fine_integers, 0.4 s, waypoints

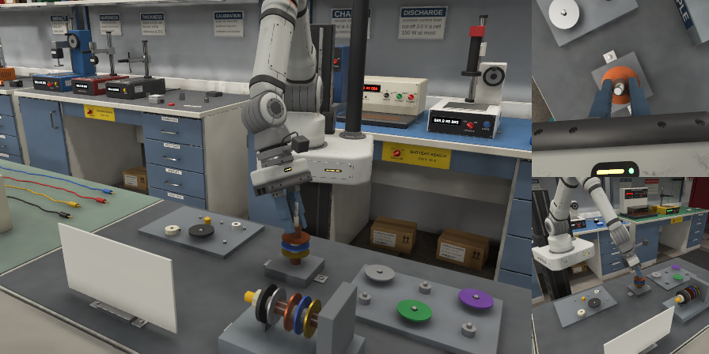R 635 88 103, 25 34 -91, 80 -59 0, 21. Base. Camera 1400 225 466, -92 -23 -32, -25 97 0
63526,8798,10262,-25836,-13025,-5625,2057,0,0,0

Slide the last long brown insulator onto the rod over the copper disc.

63550,8799,10224,-25842,-13018,-5618,6053,-22,0,-1
